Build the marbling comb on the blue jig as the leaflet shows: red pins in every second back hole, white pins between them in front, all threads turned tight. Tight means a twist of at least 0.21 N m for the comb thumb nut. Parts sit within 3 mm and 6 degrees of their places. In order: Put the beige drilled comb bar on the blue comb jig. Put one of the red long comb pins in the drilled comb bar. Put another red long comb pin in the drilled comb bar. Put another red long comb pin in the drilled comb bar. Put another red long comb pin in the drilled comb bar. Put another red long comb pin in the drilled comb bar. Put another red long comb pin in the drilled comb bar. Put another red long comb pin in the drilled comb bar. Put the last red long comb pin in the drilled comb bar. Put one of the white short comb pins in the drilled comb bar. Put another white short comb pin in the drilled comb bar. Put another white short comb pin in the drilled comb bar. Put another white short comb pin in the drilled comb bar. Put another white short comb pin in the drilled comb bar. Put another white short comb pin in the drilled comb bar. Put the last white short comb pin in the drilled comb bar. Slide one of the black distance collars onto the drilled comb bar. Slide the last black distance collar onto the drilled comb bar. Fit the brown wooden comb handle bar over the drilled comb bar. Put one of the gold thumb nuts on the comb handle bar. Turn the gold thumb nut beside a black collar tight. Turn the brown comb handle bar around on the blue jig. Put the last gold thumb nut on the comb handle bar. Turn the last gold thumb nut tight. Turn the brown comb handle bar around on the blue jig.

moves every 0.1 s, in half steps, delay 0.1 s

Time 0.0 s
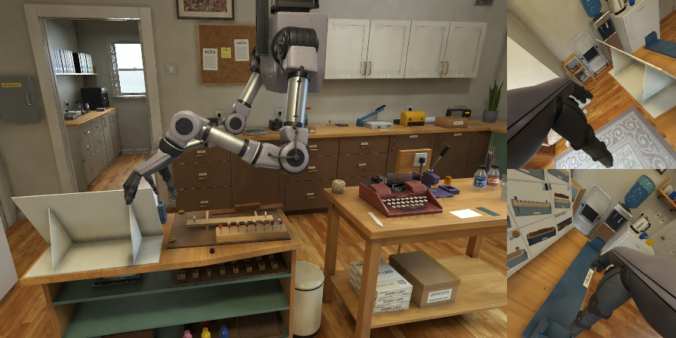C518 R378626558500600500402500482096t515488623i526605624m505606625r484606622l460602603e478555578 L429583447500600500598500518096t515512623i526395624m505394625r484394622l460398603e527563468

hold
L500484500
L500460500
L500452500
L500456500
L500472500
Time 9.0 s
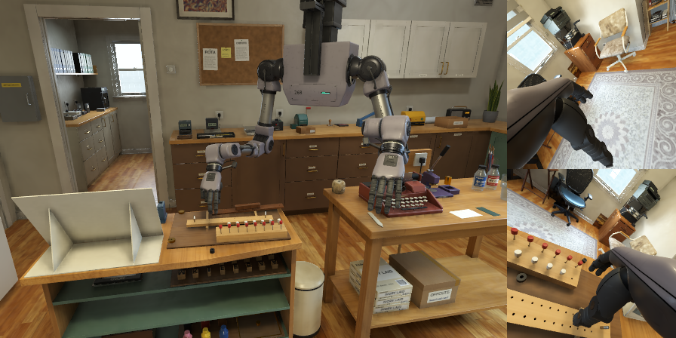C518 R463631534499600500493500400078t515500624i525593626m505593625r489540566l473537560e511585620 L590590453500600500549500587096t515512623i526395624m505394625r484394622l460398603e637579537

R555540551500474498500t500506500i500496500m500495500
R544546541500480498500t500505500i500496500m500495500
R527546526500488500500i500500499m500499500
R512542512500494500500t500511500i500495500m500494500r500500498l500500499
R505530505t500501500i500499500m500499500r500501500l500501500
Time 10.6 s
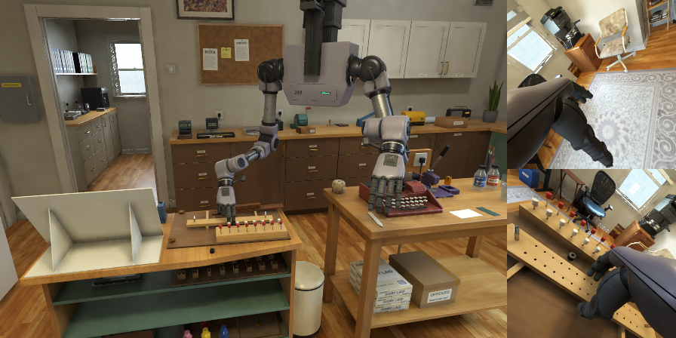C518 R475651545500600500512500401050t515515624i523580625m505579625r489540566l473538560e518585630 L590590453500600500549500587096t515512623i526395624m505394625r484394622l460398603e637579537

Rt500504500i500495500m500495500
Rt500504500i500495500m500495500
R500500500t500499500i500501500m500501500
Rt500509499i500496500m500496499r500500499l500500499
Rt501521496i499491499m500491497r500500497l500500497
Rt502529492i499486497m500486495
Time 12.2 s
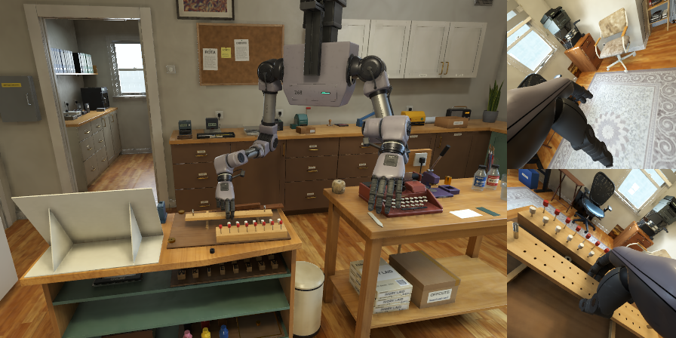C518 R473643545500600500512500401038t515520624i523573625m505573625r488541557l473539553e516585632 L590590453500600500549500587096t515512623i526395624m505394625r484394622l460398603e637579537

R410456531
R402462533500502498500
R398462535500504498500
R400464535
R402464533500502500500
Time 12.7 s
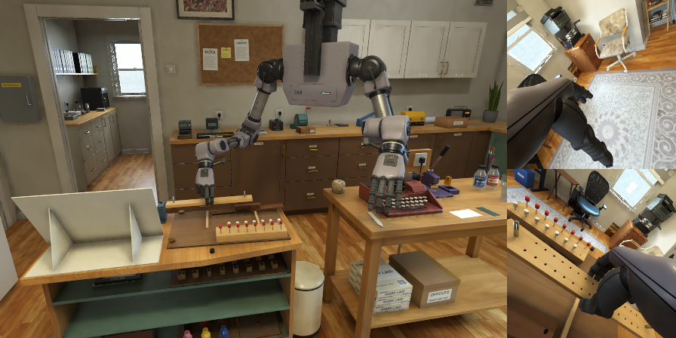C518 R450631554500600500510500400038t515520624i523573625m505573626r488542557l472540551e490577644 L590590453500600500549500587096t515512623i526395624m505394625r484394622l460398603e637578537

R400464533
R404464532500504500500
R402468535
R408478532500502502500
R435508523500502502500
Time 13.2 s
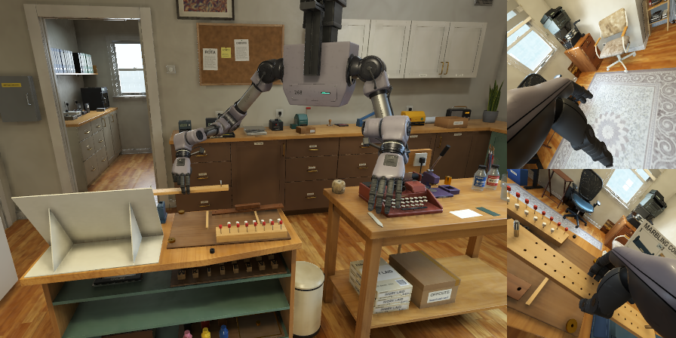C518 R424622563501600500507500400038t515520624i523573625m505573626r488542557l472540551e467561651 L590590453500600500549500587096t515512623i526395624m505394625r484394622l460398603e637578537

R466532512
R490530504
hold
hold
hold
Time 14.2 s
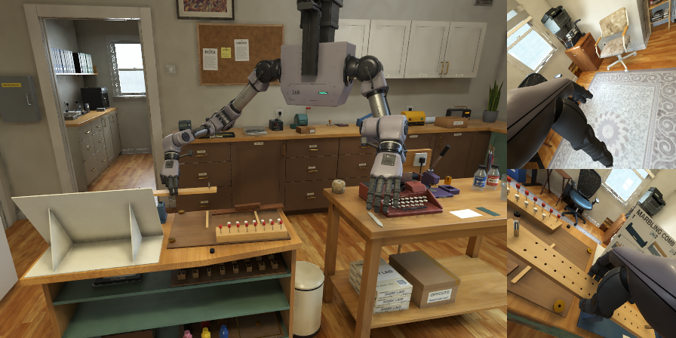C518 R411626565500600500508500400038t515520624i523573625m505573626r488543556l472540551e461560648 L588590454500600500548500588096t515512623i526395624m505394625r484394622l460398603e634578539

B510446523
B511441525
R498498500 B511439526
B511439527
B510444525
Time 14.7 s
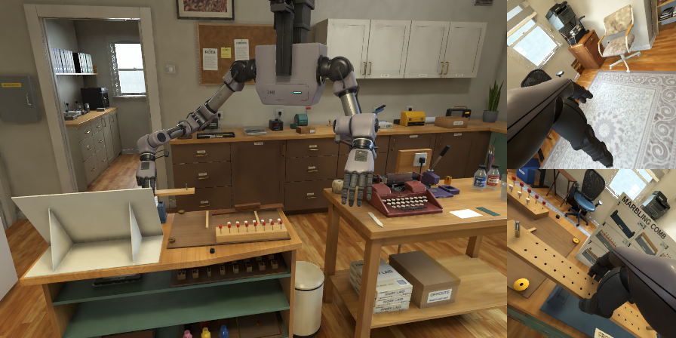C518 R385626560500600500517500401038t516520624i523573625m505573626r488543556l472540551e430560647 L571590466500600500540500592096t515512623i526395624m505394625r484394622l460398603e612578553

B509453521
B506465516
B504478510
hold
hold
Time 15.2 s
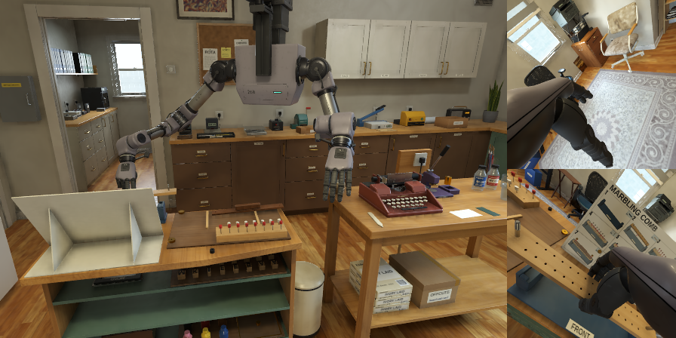C518 R368626555500600500523500403038t516520624i523573625m505573626r488543556l472540551e405560644 L560590473500600500534500594096t515512623i526395624m505394625r484394622l460398603e593579563

hold
hold
hold
hold
hold
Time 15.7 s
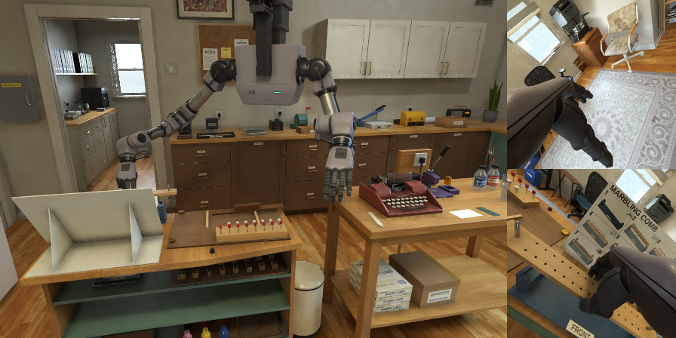C518 R369626555500600500523500403038t516520624i523573625m505573626r488543556l472540551e405560644 L561590472500600500534500594096t515512623i526395624m505394625r484394622l460398603e593579563

R479490497500502500500
R456486493500504500500
R431500487500506500500
R425524486500506500500
R443538489
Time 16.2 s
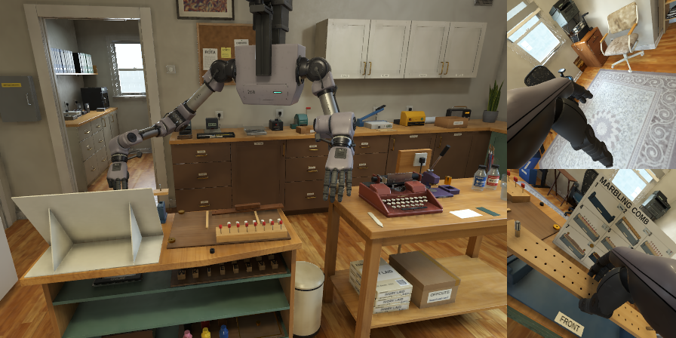C518 R358626553500600500520500402038t516520624i523573625m505573626r488543556l472540551e403559638 L561590472500600500534500594096t515512623i526395624m505394625r484394622l460398603e593579563

R469542495500502500500
R489532498
R498520500
R498510500
R500506500
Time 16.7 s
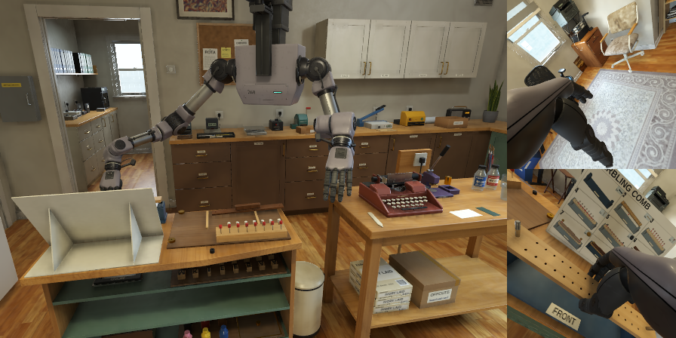C518 R352634552501600500518500402038t516520624i523573625m505573626r488543556l472540551e403561626 L561590472500600500534500594096t515512623i526395624m505394625r484394622l460398603e593579563

R502504498
R500502500
hold
hold
R498502500500500502500
R498506502499498504500t502529491
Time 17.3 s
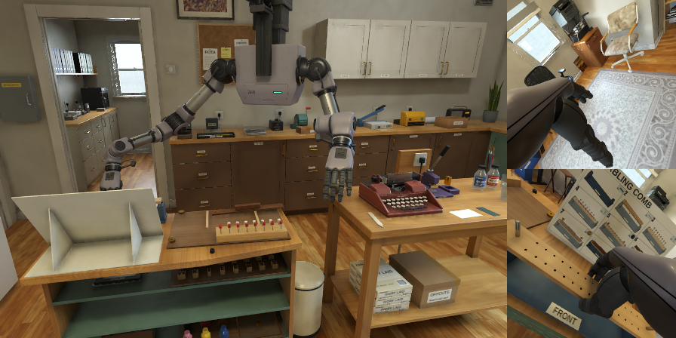C518 R352635552500600500518500402038t516520624i523573625m505573626r488543556l472540551e404561625 L561590472500600500534500594096t515512623i526395624m505394625r484394622l460398603e593579563

R498506502
hold
hold
hold
hold
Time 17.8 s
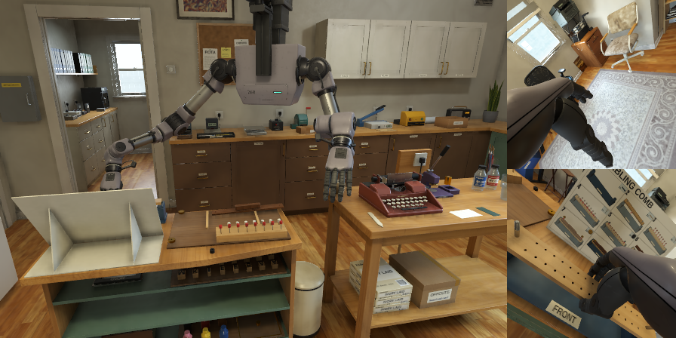C518 R352636553498600499519500402038t515520624i523573625m505573626r488543556l472540551e404562625 L561590472500600500534500594096t515512623i526395624m505394625r484394622l460398603e593579563

R500500500
R502502500498502502500
R502504500
R500506500500500500500
R498508498
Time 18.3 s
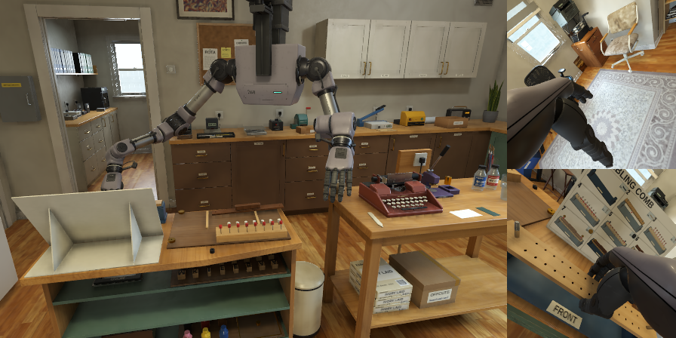C518 R352637553498600499518499402038t515520624i523573625m505573626r488543556l472540551e404562626 L561590472500600500534500594096t515512623i526395624m505394625r484394622l460398603e593579563

R500510498
R500510502
R500508502
hold
hold
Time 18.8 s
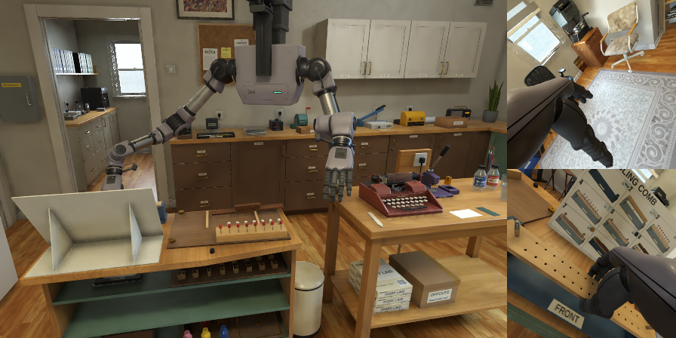C518 R352639553498600499519499402038t515520624i523573625m505573626r488543556l472540551e405562624 L561590472500600500534500594096t515512623i526395624m505394625r484394622l460398603e593579563

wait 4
R502500500
hold
hold
hold
R500502500t501515497i500492499m500492498
Rt500499500i500499500m500499500
R500500500i500501500m500501500
hold
Rt500501500i500501500m500501500
Rt500499500i500501500m500501500
Rt500496500i500505500m500505500
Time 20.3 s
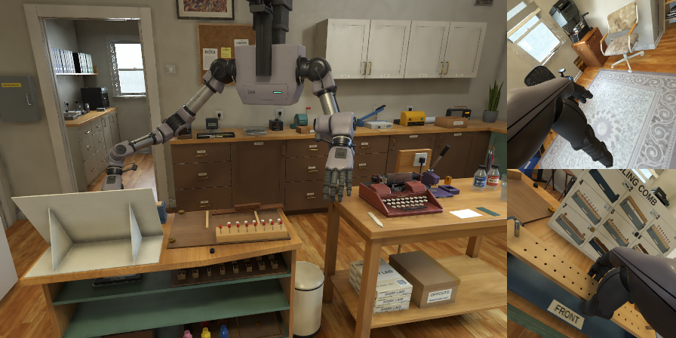C518 R352639553498600499519499402043t515517624i523575626m505575626r488543556l472540551e405562624 L561590472500600500534500594096t515512623i526395624m505394625r484394622l460398603e593579563

Rt500492500i501508500m500508500r500498505l500498504
Rt500494500r500499505l500499504
Rt500497500i500503500m500503500r500499505l500499504
Rr500499505l500499504
Rr500499505l500499504
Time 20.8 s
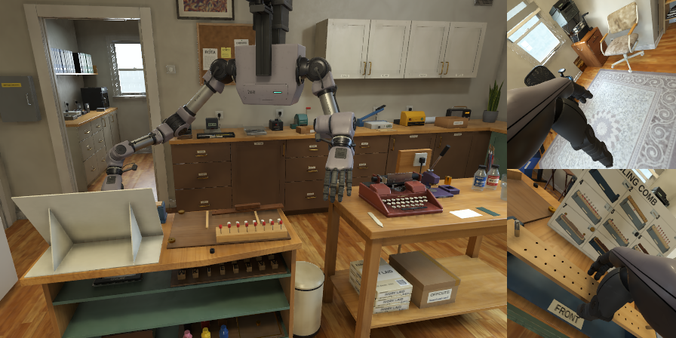C518 R352639553498600499519499402057t515511624i524583626m505583626r488542561l473539555e405562624 L561590472500600500534500594096t515512623i526395624m505394625r484394622l460398603e593579563

Rr500499504l500499503
Rl500499502
R500486500t500504500i500497500m500496500
R502464500t500507500i499494500m500492500
R513444506t500510500i499491500m500490500
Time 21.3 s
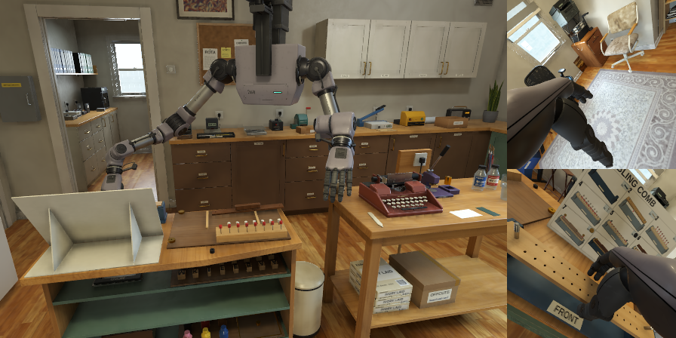C518 R352637552498600499519499402053t515513624i524581626m505580626r489540566l473537559e405562624 L561590472500600500534500594096t515512623i526395624m505394625r484394622l460398603e593579563

R533432515t500511500i499489500m500489500
R550430522t500511500i499489500m500489500
R561432524t500510500i499494500m500494500
R558448521t500503500i499494500m500495500
R545480517t500503500
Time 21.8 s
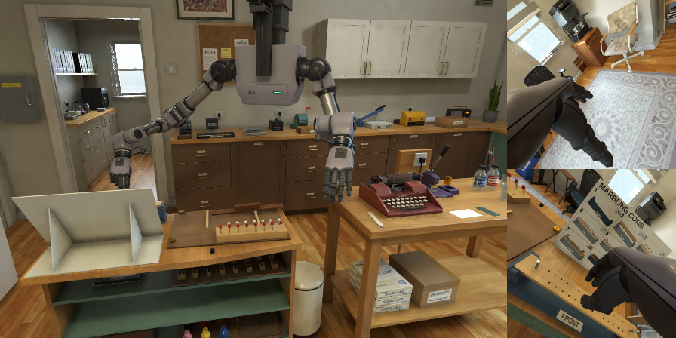C518 R365619558497600499519500402023t515528625i522567626m505565626r489540566l473537559e400553649 L561590472500600500534500594096t515512623i526395624m505394625r484394622l460398603e593578563

R530498511t501505498i500495498m500495498
Rt500501500i500499500m500499500
Rt500501500
hold
Rm500501500
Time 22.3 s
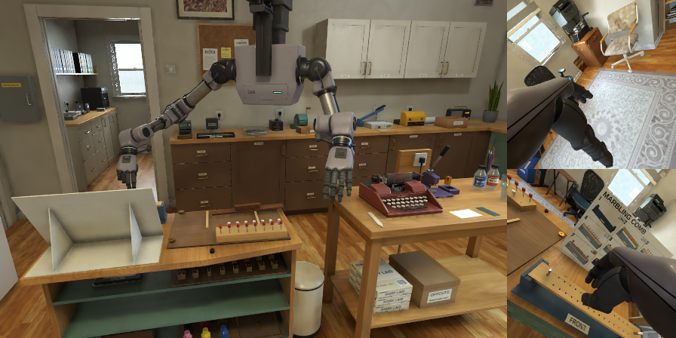C518 R369618559498600499519499402018t515530624i522564626m505563626r489540566l473537559e400551653 L561590472500600500534500594096t515512623i526395624m505394625r484394622l460398603e593579563

B499501502
B496504508
B492507518
B487510528
B482512537
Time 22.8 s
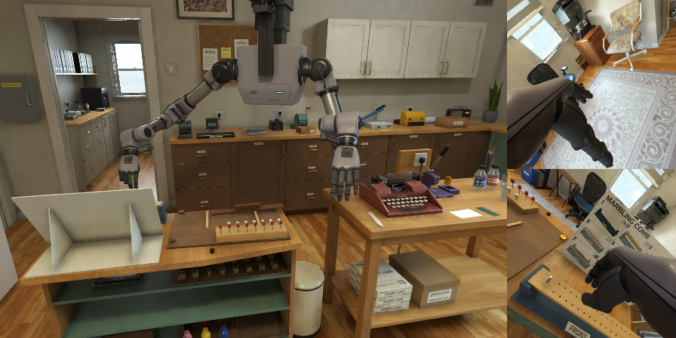C518 R373618555498600499522499402018t515531624i522564626m505564626r489540566l473537559e401551650 L568590475500600500531500595096t515512623i526395624m505394625r484394622l460398603e596579566

B478515546
B474518555
B471520562
B468522567
B465523573
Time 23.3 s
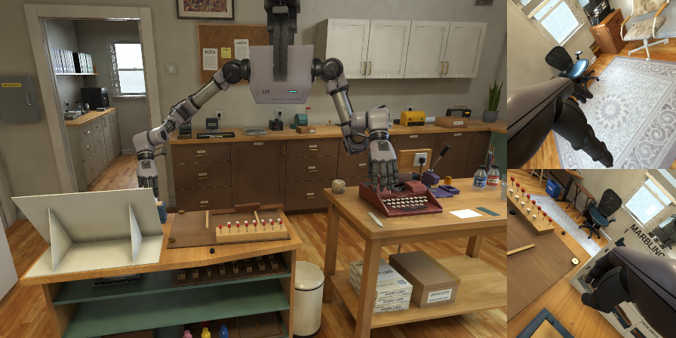C518 R401618538498600499541500409018t515531624i522564626m505564626r489540566l473537559e408551638 L607590497500600500512500599096t515512623i526395624m505394625r484394622l460398603e616578589

B463524576
B461525580
B461526581
B460526583
B461526582
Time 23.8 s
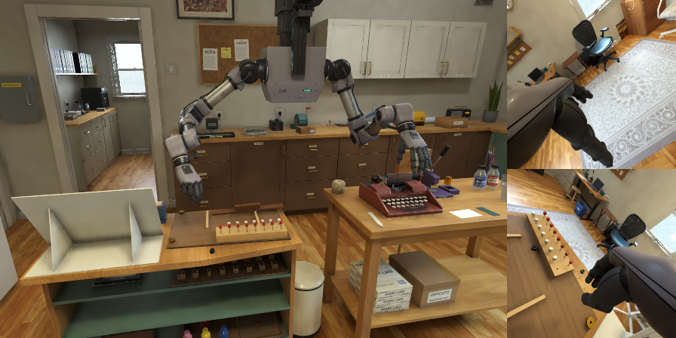C518 R447618522498600498565500424018t515531624i522564626m505564626r489540566l473537559e425551621 L657590544500600500482500598096t515512623i526395624m505394625r484394622l460398603e638578633

B462525579
B463524577
B464524574
B467522569
B470520563
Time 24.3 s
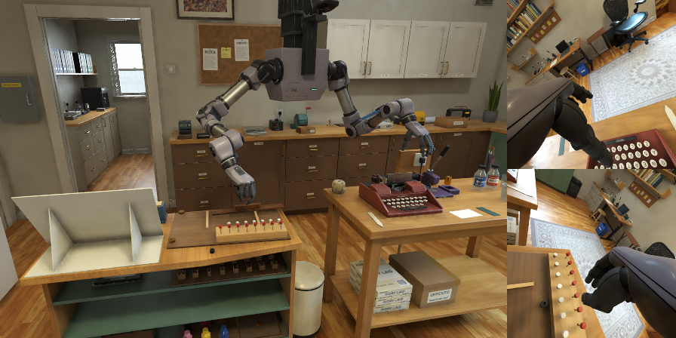C518 R495619522499600498584500446018t515531624i522564626m505564626r489540566l473537559e447551609 L690590602500600500455500589096t515512623i526395624m505394625r484394622l460398603e646578683

B473518557
B477516549
B482514540
R500498498 B486511531
B490507522
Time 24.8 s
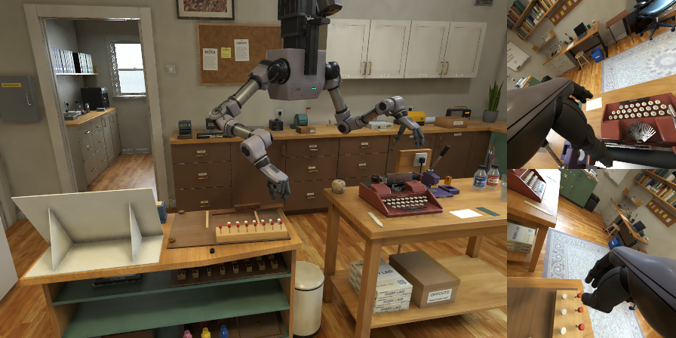C518 R525618528499600498593500463018t515531624i522564626m505564626r489540566l473537559e462551604 L702590643500600500439500579096t515512623i526395624m505394625r484394622l460398603e643578717

B494504512
hold
hold
hold
hold
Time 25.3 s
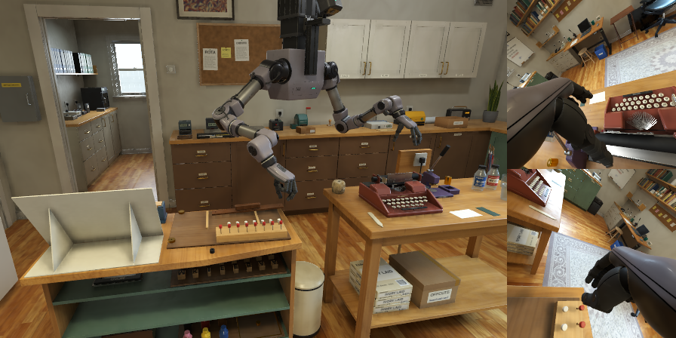C518 R530618529500600498594499465018t515531624i522564626m505564626r489540566l473537559e466551604 L703590649500600500437500578096t515512623i526395624m505394625r484394622l460398603e642579724

hold
R494510489502508500500
R487524474502514500500
R484548464502520500500
R483566462502522500500
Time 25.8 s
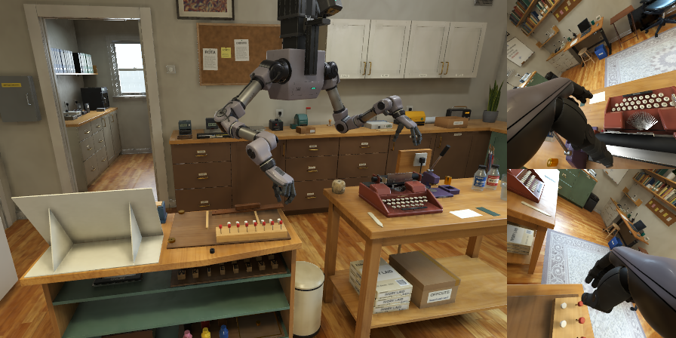C518 R528622526500600499591500459018t515531624i522564626m505564626r489540566l473537559e468553604 L703590650500600500437500578096t515512623i526395624m505394625r484394622l460398603e642579724

R490564475502516500500
R496550487500508500500
R497528496
R500510500
R500502500
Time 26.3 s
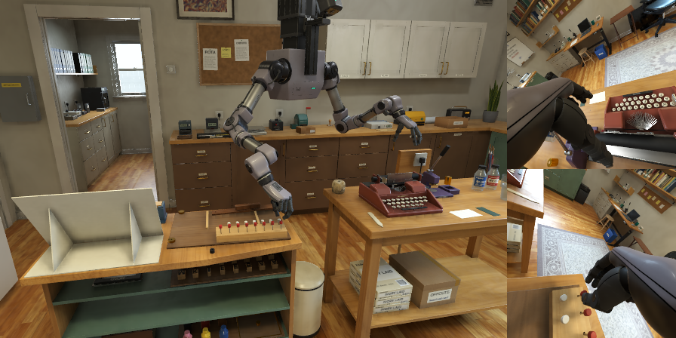C518 R527634521500600500587500450018t515531624i522564626m505564626r489540566l473537559e479562604 L703590650500600500437500578096t515512623i526395624m505394625r484394622l460398603e642579724

R500502498
hold
R500500500
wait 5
R498500498
hold
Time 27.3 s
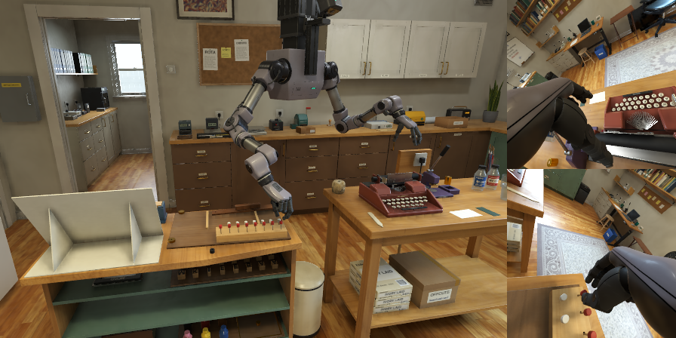C518 R526635521500600500587500450018t515531624i522564626m505564626r489540566l473537559e479562604 L703590650500600500437500578096t515512623i526395624m505394625r484394622l460398603e642579724

hold
hold
R500512500
R500526498t500501500i500496499m500497499
R500528500t500504500i499493499m500494499
R500522498t500504500m500495500
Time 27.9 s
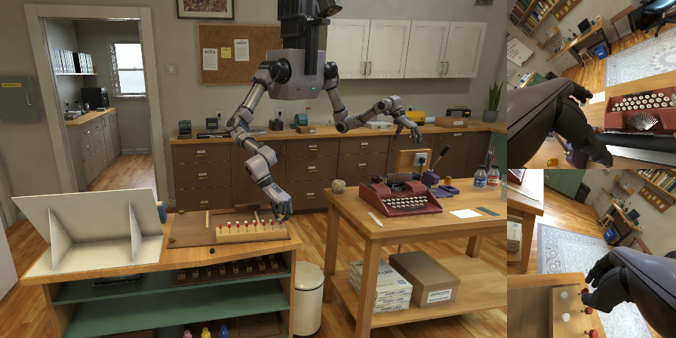C518 R526637521500600500587500450017t515531624i522563626m505563625r489540566l473537559e481563604 L703590650500600500437500578096t515512623i526395624m505394625r484394622l460398603e642579724

R500512498t500504500i500495500m500496500
R500506500t500504500i500496500m500496500
Rt500504500i500496500m500495500
Rt499500500i500498500m500499500
Rt500505498i500498499m500498499
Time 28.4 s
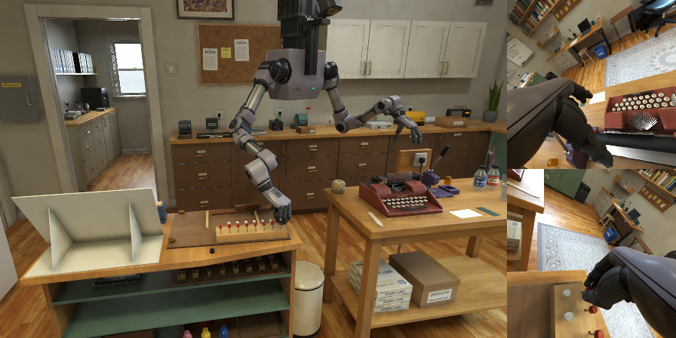C518 R526640521500600500587500450006t515535625i521555625m505557626r489540566l473537559e483565604 L703590650500600500437500578096t515512623i526395624m505394625r484394622l460398603e642579724

Rt501510496i500496498m500497497r500500497l500500498
Rt502513496i500495498m500495497
Rt501512496m500494497r500500497l500500497
R500486498i500494498r500500497
R500464498l500500498
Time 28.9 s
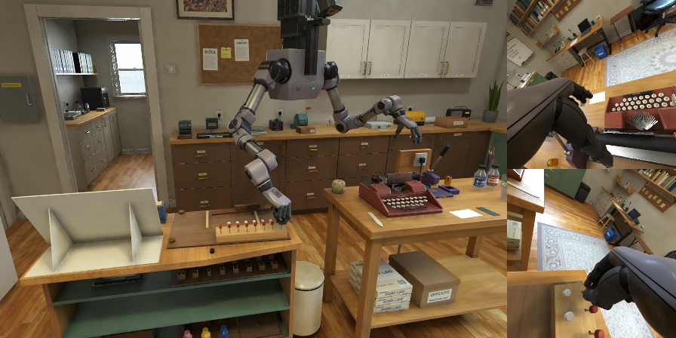C518 R526640521500600500587500450004t515537624i521555625m505557625r489540563l473537557e483564604 L703590650500600500437500578096t515512623i526395624m505394625r484394622l460398603e642579724

R498444500r500500497l500500498
R499430506r500501497l500500498
R503426516
R505426532r500501497l500501498
R508430549
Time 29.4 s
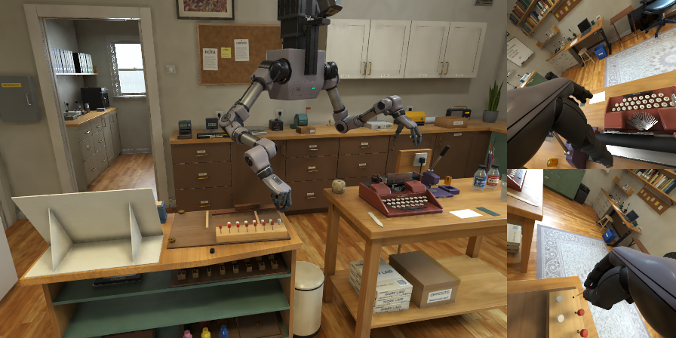C518 R526625522500600499587500450003t515537624i521555625m505557625r488541558l473537554e472557604 L703590650500600500437500578096t515512623i526395624m505394625r484394622l460398603e642578724

R511438563
R513458563r500501499l500501498
R512488549
R509504531
hold
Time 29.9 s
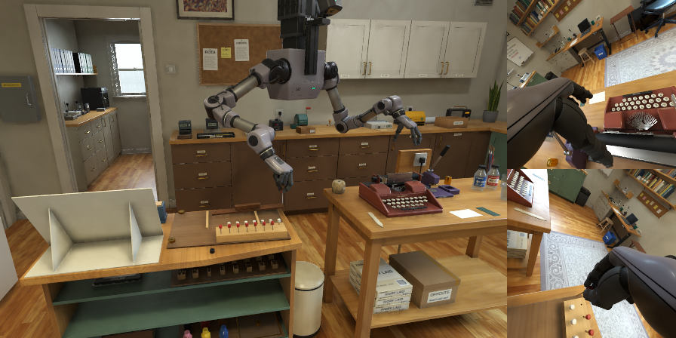C518 R529613536500600500587500450003t515537624i521555625m505557625r488542556l473539551e456539605 L703590650500600500437500578096t515512623i526395624m505394625r484394622l460398603e642578724

R498502502t501510497l500501500
hold
hold
B501499497
B505495490
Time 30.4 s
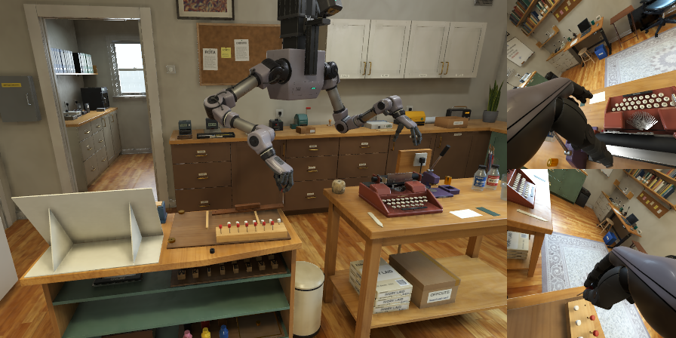C518 R529613538500600500587500450003t515537624i521554625m505556625r488542556l472540551e456539606 L703590650500600500437500578096t515512623i526395624m505394625r484394622l460398603e642579724

B510490480
B515484469
B520479458
B525475448
B528471441
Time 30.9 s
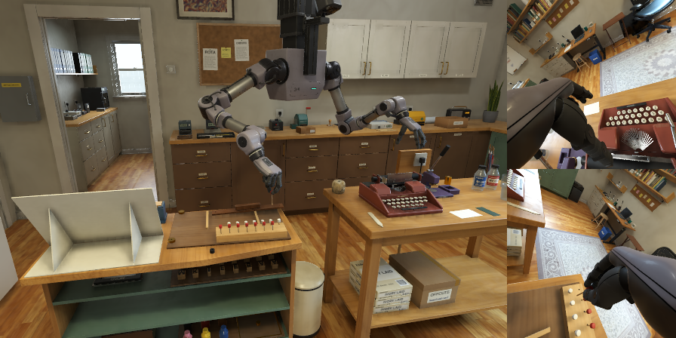C518 R515613533500600500582500443003t515537624i521554625m505556625r488542556l472540551e447539607 L698590628500600500444500583096t515512623i526395624m505394625r484394622l460398603e643579708

B531467434
B533463428
B535461424
B537459420
B537459420
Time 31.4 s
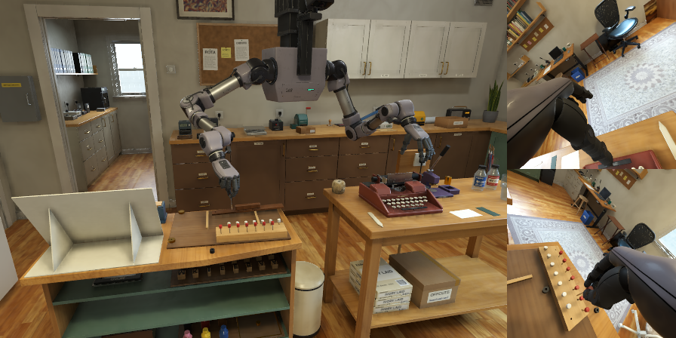C518 R472613524500600500565500424003t515537624i521554625m505556625r488542556l472540551e425539613 L674590571500600500466500594096t515512623i526395624m505394625r484394622l460398603e640579662

B537459419
B536460421
B534462424
B531465431
B529468436
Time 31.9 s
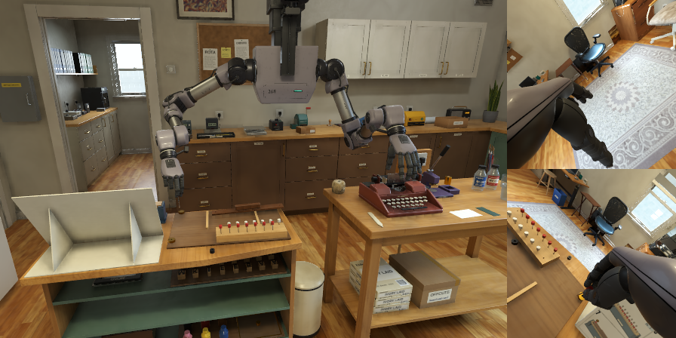C518 R421613527500600499541499409003t515537624i521554625m505556625r488542556l472540551e403539626 L628590514500600500495500600096t515512623i526395624m505394625r484394622l460398603e622579611

B526472445
B522477454
B517483463
B513487472
B508493485
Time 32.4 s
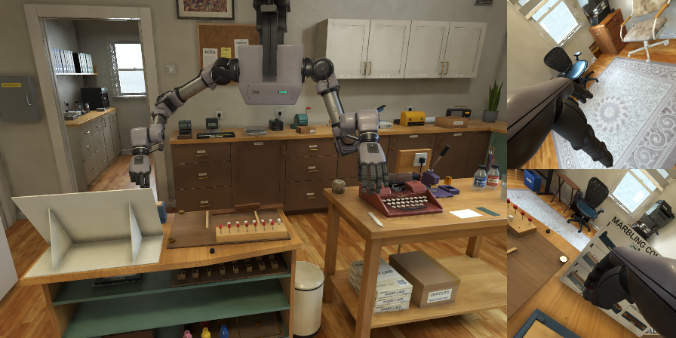C518 R389613539500600500522500402003t515537624i521554625m505556625r488542556l472540551e390539639 L589590485500600500515500599096t515512623i526395624m505394625r484394622l460398603e602579581

hold
hold
hold
hold
hold
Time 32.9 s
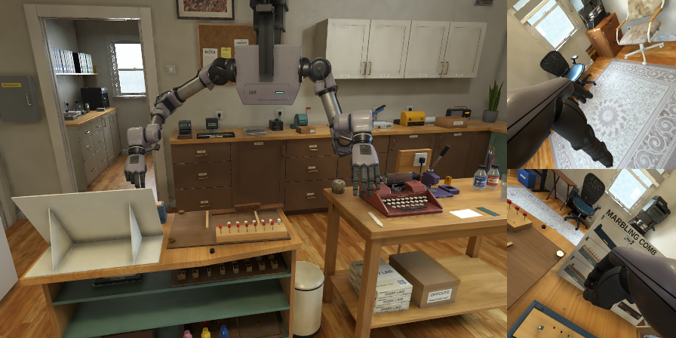C518 R385613541500600500519500402003t515537624i521554625m505556625r488542556l472540551e389539641 L584590482500600500517500598096t515512623i526395624m505394625r484394622l460398603e600579577

hold
R480492491500510500500
R459486483500520500500
R441494474500528500500
R432508471500534500500
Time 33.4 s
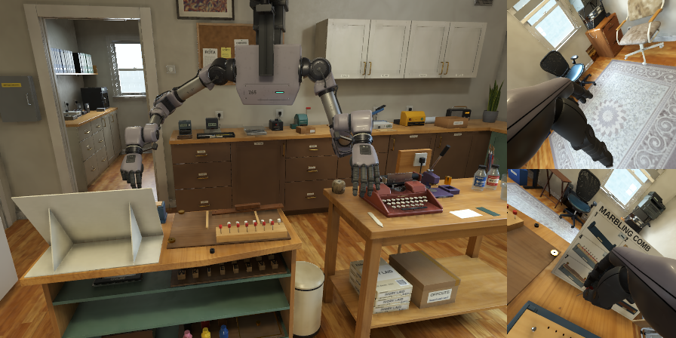C518 R381612539500600500512500401003t515537624i521554625m505556625r488542556l472540551e388539640 L583590482500600500517500598096t515512623i526395624m505394625r484394622l460398603e600579577

R428514470500536500500
R426512472500536502500
R425510478500538502500
R425508488500538502500
R425506499500536502500
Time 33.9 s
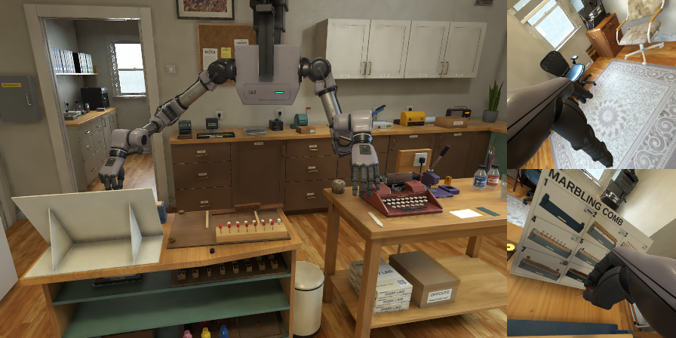C518 R362614532501600500480500402003t515537624i521554625m505556625r488542556l472540551e394551631 L583590482500600500517500598096t515512623i526395624m505394625r484394622l460398603e599579577

R422502507500538502500
R424498517500538502500
R423496527500538502500
R423494535498536502500
R422492540498538502500
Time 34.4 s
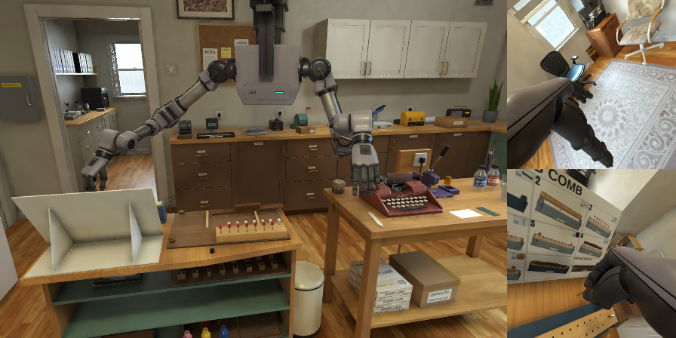C518 R342614535501600500448501414003t515537624i521554625m505556625r488542556l472540551e394552626 L583590482500600500518500598096t515512623i526395624m505394625r484394622l460398603e600579577

R423496539500536502500
R429504536500534502500
R451522524500524502500
R474538513500512500500
R492536503502504500500
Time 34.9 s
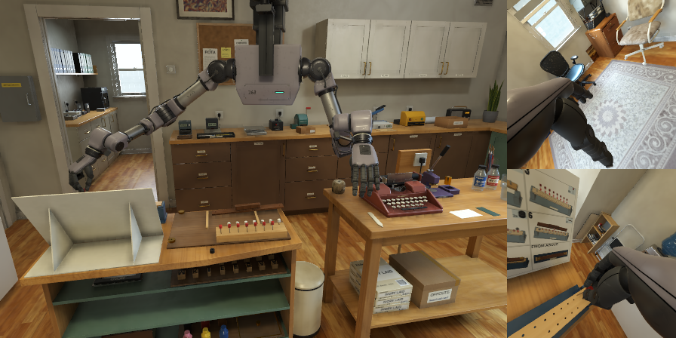C518 R322616544500600499424500435003t515537624i521554625m505556625r488542556l472540551e393552621 L583590482500600500518500598096t515512623i526395624m505394625r484394622l460398603e600579577

R498522500
R500510500
R500506500500500502500
R500504500
R502504500
